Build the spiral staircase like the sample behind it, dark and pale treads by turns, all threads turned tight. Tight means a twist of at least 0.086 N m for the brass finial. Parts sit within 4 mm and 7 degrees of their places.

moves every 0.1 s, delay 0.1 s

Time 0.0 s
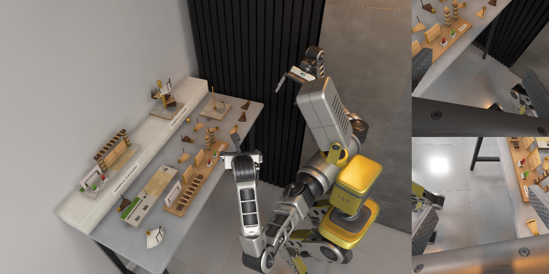C545 R574708510443566451419462544110e626739553 L513697425498558582600506498110e519728345

hold
R500498500 L500498500
R500493500e500493500 L500493500e500493500
R500486500e500486500 L500486500e499486501
R500479500e499480500 L500479500e502478499
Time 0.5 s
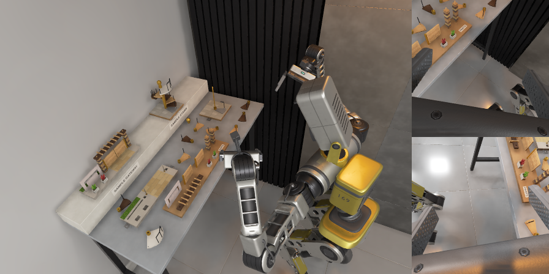C545 R574706510443566451419462545110e626738553 L513695425498558582600506498110e520727344

R500475500e499475500 L500474500e506472497
R500475500e500475500 L500474500e503473499
R500478500e500478500 L500478500e500478500
R500478500e500478500 L500479500e500479500
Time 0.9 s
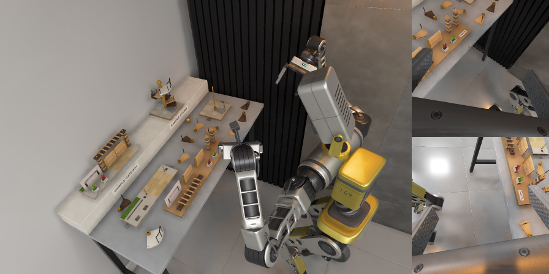C545 R574695510443566451419462544110e626726553 L513684425498558582600506498110e521714344

R500479500e500479500 L500479500e500479500
R500480500e500480500 L500479500e499480500
R500478500e500478500 L500478500e500478500
R500478500e500478500 L500478500e500478500
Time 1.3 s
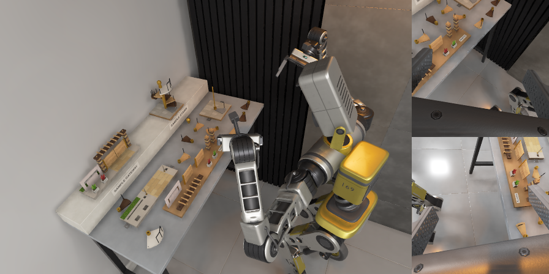C545 R574685510443566451419462544110e625716553 L513674425498558582600506498110e521704344

R500479500e500479500 L500479500e499479500
R500480500e501480500 L500480500e498480501
R500482500e501482500 L500482500e495484502
R500488500e502488501 L500488500e493491503
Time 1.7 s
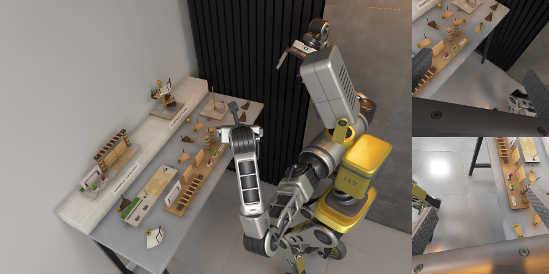C545 R574678510443566451419462544110e626710553 L513666425498558582600506498110e521698344

hold
hold
hold
hold
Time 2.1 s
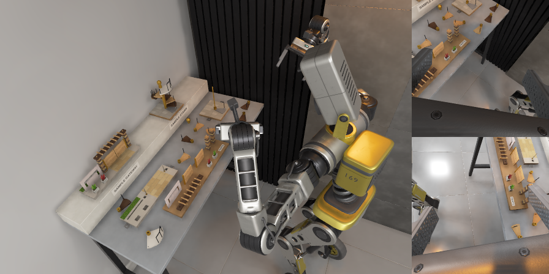C545 R574676510443566451419462545110e626707553 L513665425498558582600506498110e519696345

hold
hold
R496501501499502498500
R487504504496507495500
R474509508493514490500
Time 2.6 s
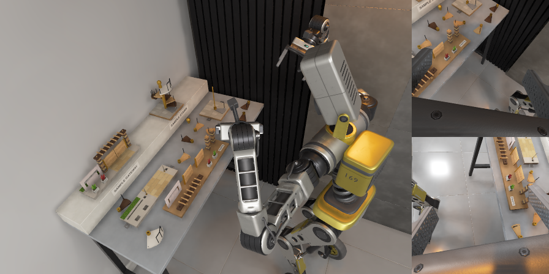C545 R573676510443566452419463546110e626706553 L513665425498558582600506498110e519695345

R462515512490521486500
R453522517489528483500
R447531522489534480500
R444540527490540479500
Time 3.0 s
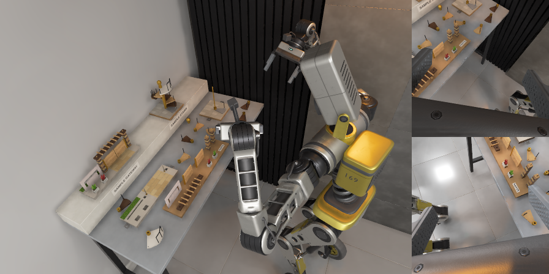C545 R556684517443572461435490576110e621705552 L513665425498558582600506498110e519695345

R446548533492543480500
R451552537495544482500e488497495
R459553541499544484500e489495495
R469550542502542488500e489498495
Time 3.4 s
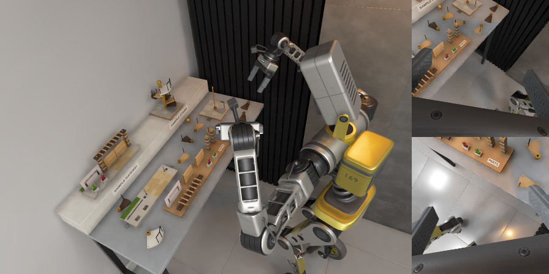C545 R534704531450585486492511599110e615704549 L513665425498558582600506498110e519695345

R477544540505537492500e489499495
R484536536506531494500e490499495
R491525528506523497500e494498497
R495516519505515499500
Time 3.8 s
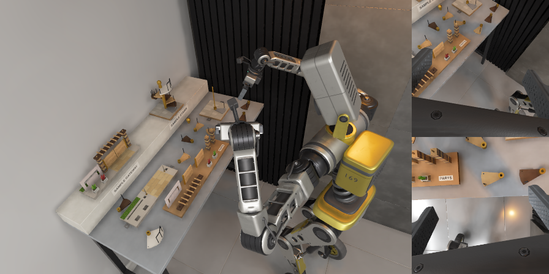C545 R526721546460591512538505592110e611704548 L513665425498558582600506498110e520695344

R498507510503507499500
hold
R500500500
hold
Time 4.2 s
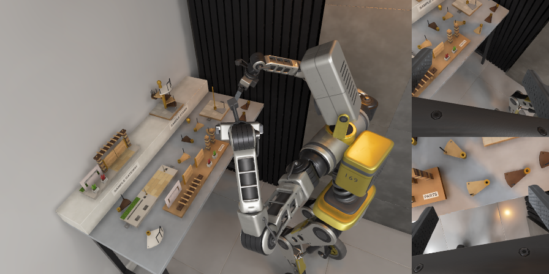C545 R524725551464591522551500586110e610703547 L513665425498558582600506498110e520695344

hold
B500500502
B499500507
B497500515
B495500524
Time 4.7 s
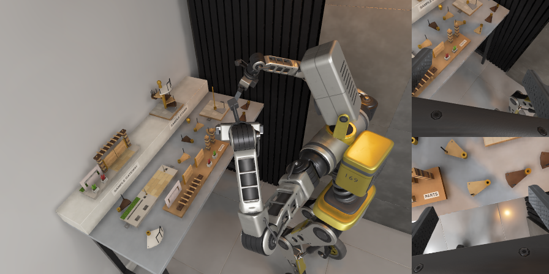C545 R523725550464591521549500587110e608704547 L513665424497558582600506499110e522695342

B493500532
R499500499 L500500499 B492500539
B491499546
B489499553
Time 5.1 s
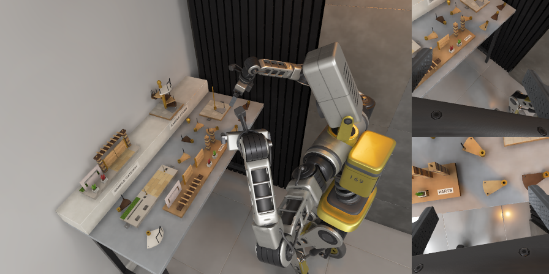C545 R514725538462591517540500591110e597704543 L517665412489558581599506509110e535695330

B488499560
R500499499 B487500565
L500500499 B486499570
B485499574
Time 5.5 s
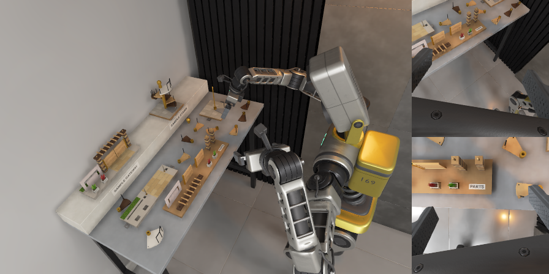C545 R502725518459591511526500597110e585704537 L525664394477558578597506525110e553695318

B484499578
B484499581
B484499583
L501500500 B483499584
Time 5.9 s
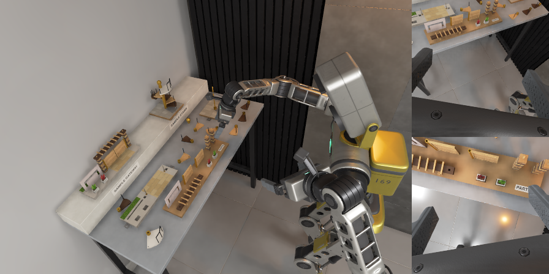C545 R490725486458591501503500600110e567703524 L541665370459557571589506546110e586695303

R500500500 B483499584
B483498584
B483498583
B484499580
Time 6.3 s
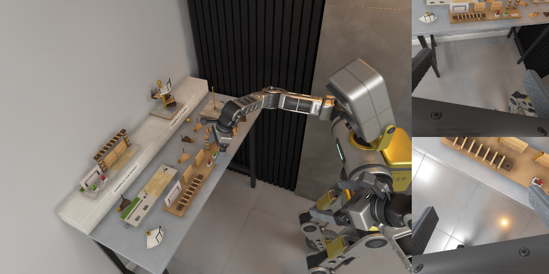C545 R487725449459591491478500597110e551703505 L565665350443557559574506567110e624696296

B485499577
B485499574
B486499570
B487499565
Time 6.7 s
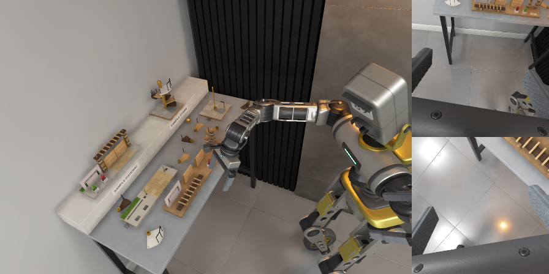C545 R492725412463591481453500588110e540703480 L594665336430557542555506584110e669696300

L499500500 B488499559
R500500501 B489500552
B491500546
B493500539
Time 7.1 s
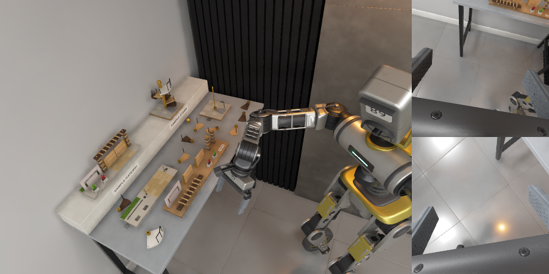C545 R501725391466591475440500580110e537703468 L612664331424557531541506591110e688695306

L499500500 B494500531
R499501501 B495500523
R499500501 L499500501 B497500515
R499500501 B499500507
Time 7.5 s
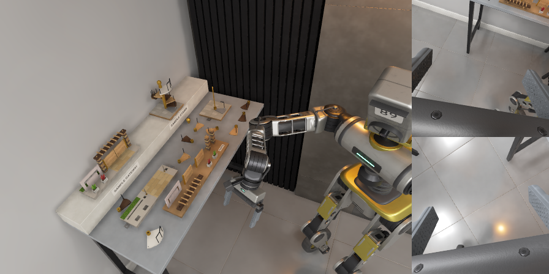C545 R507725378469591472433500574110e536704459 L624664330421557523532506595110e703695312

B504500498
B513499488
B524499477
R497502500 L496501499 B535499468
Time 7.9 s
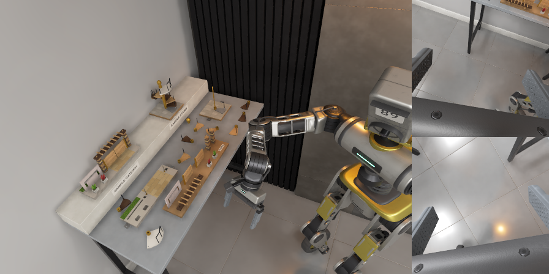C545 R506724378468591472433500574110e535704459 L622664329421557523532506594110e701695311

B545499459
R499501501 B553498452
R499501501500501500500 L498500500 B559497446
B564496442
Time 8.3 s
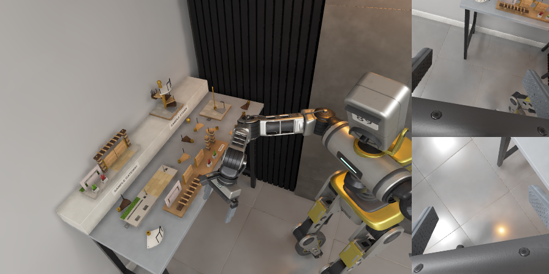C545 R484725388465591476442500581110e523704464 L594665325425557532543506590110e671695298

B567496439
B568496437
B567496438
B564496440
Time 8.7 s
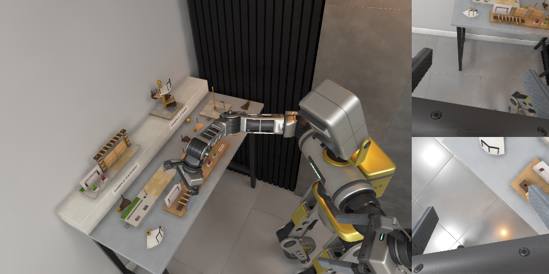C545 R450725410461591484461500592110e501704478 L544665326433558547560506580110e608695284

B560497445
B554498450
B547498457
B538498465
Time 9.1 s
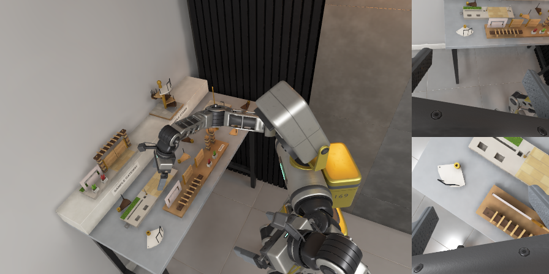C545 R426725431459591490476500597110e488704491 L506665334441558557572506569110e565695282

R501499500 B528499474
B516500484
R502498498 L503499498
R502498498
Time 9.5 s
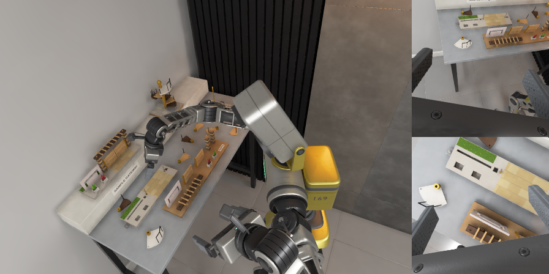C545 R417725442459591493482500598110e485704495 L490665339445558561577506564110e549695283

hold
hold
hold
hold
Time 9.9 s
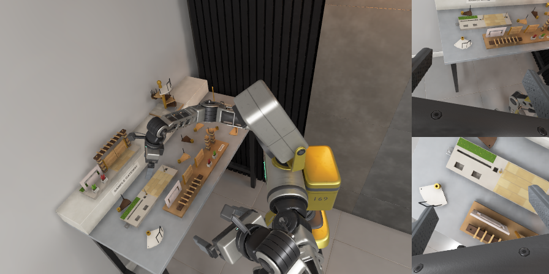C545 R418725441458591493482500598110e485703495 L492664339445558561577506564110e550695283

hold
R505500511500504500478
R510500524500509500500
R516500536500515501500
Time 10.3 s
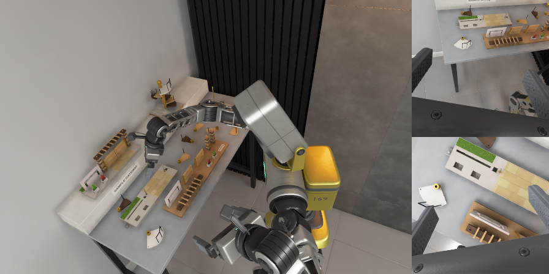C545 R418725443458591494484499599103e485704496 L491664339445558561577506564110e550695283

R520500543500518501500
R522501546500519500500
R523501547500519500500
R523502546500519500500e523497530
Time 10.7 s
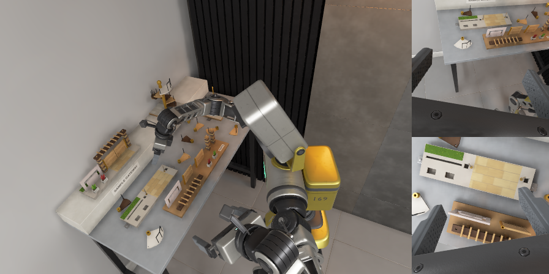C545 R427725460457590504509500600088e492705509 L492664339445558561577506564110e550695283

R524502546500519500500e526493530
R525502546500519500500
R525503546501520500500e528495526
R525505545501520500500e529495524
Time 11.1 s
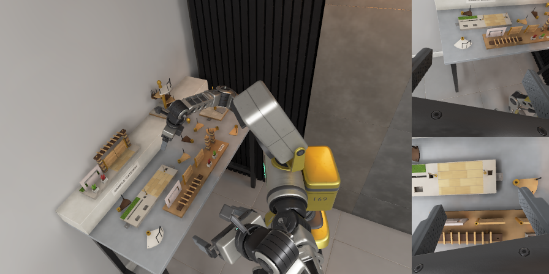C545 R439726482459590517540500592088e506704524 L492664339445558561577506564110e550695283

R526504544500519500500e530497522
R527504544500519500500
R527505544501519500500
R527506544501519500500
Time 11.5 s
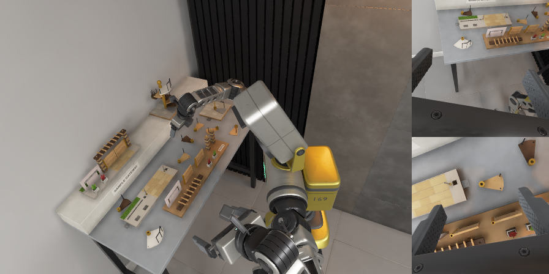C545 R450728501466589529564500576088e520704533 L492664339445558561577506564110e550695283

R527506544500519500500
R527506544500520500500
R528507543501520500500
R528507542501519500500
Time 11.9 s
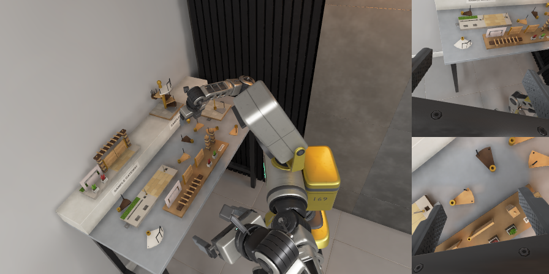C545 R462730520475589538584500555088e534706538 L492664339445558561577506564110e550695283

R529507542501519500500
R529508542501519500500
R529508542501519500500
R530508541501519500500
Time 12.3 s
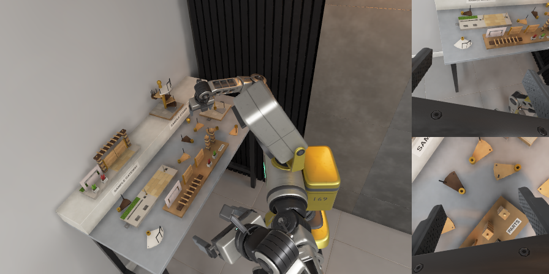C545 R474733535485589544595500533088e544707540 L492664339445558561577506564110e550695283

R530509541501519500500
R530510540501520500500
R530511540500520500500
R531511540500519500500
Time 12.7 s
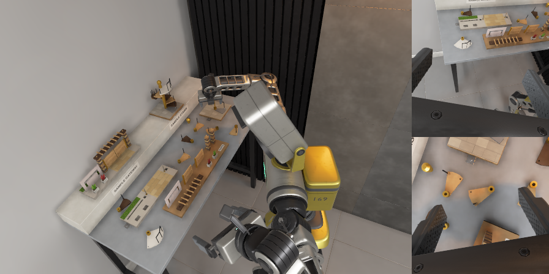C545 R489738555500588547600500500088e559707541 L492664339445558561577506564110e550695283

R531511540501519500500
R532512539501519500500
R532513538501519500500
R532513538501519500500
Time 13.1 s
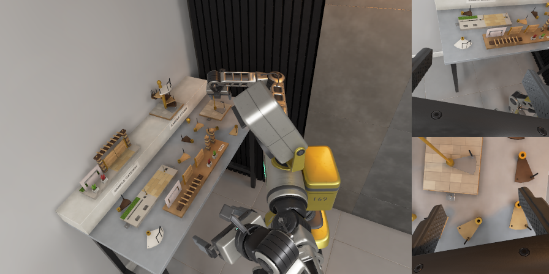C545 R502743572513588546596500472088e567706540 L492664339445558561577506564110e550695283

R531514537501519499500
R532515537501519499500
R532516536501519500500
R532518535501519500500
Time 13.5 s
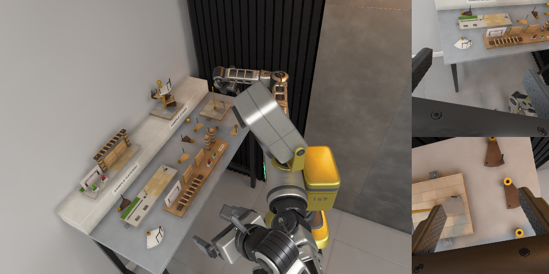C545 R516749587526587541584500446088e570706539 L491664339445558561577506564110e550695283

R532520534501519499500
R531522533501519499500
R529524530501519500500
R521524522501515500500
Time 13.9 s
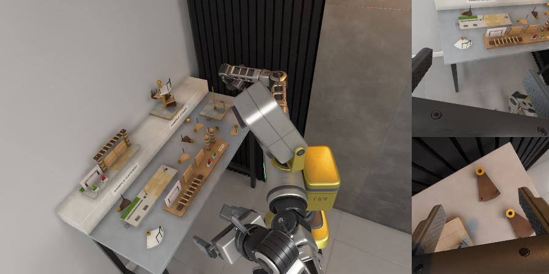C545 R529757600537587534568500427088e568706540 L492664339445558561577506564110e550695283

R513522514500511500500
R505514506500506500500
hold
hold
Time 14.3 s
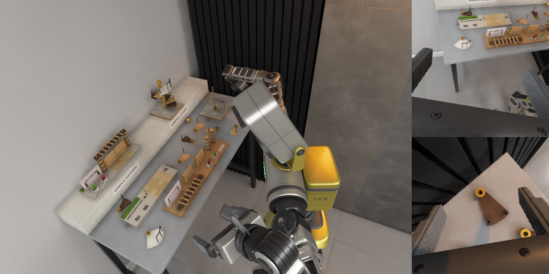C545 R536766607542587527554500416088e562707541 L491664339445558561577506564110e550695283

hold
R506512506500500500460
R512525512500501500460
R512534512500501500464
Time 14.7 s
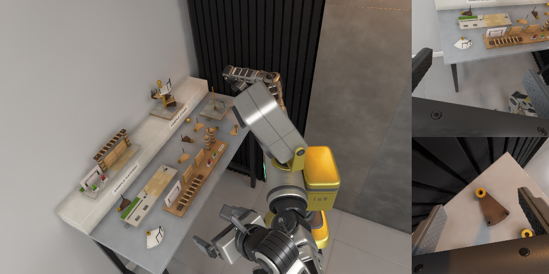C545 R537767607542587527554500416074e562707541 L492664339445558561577506564110e550695283

R507535508
R504531504
R501525501
R500518500
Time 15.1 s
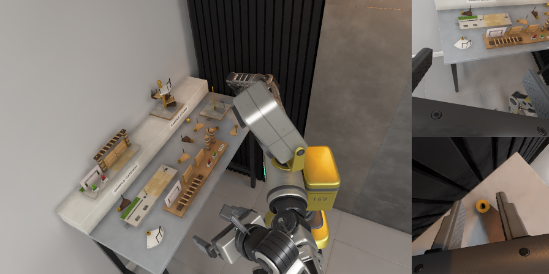C545 R541782611543587526553500415038e557710541 L492664339445558561577506564110e550695283

R500511500
R500506500
R500503500
hold
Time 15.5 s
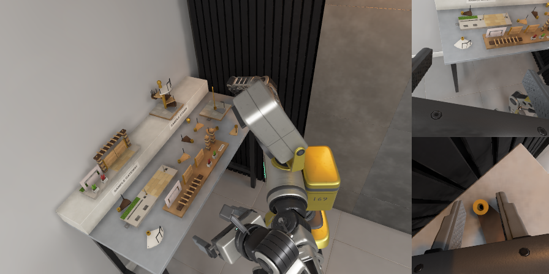C545 R541787611542587527553500415038e554712541 L492664339445558561577506564110e550695283

hold
R500500500500500500462
hold
hold
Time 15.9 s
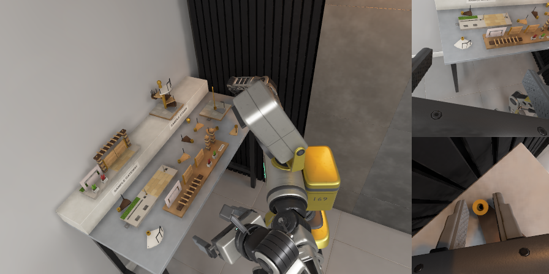C545 R541788611542587527553500415016e554712541 L492664339445558561577506564110e550695283

hold
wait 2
R499491500500497500500
R499482500500493500500
R499478500500488500500
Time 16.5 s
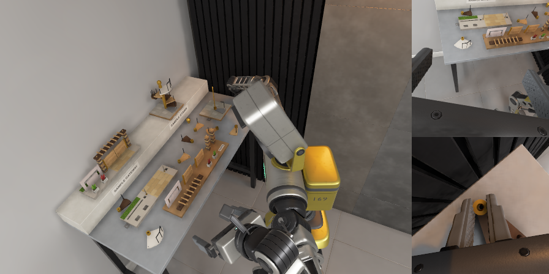C545 R540785611542587528556500417016e555711541 L491664339445558561577506564110e550695283

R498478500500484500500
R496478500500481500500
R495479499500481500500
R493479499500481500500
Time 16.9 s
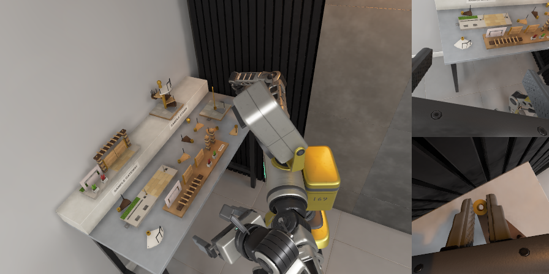C545 R539776611534586537574500433016e565706540 L492664339445558561577506564110e550695283

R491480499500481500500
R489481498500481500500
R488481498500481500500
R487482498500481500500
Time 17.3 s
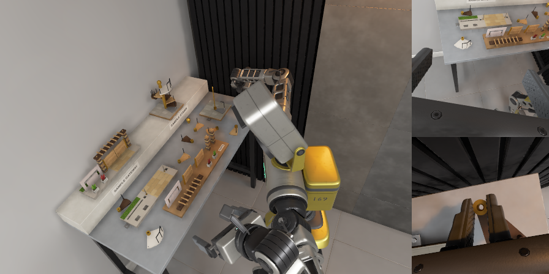C545 R534766610520586546591500460016e575701538 L492664339445558561577506564110e550695283

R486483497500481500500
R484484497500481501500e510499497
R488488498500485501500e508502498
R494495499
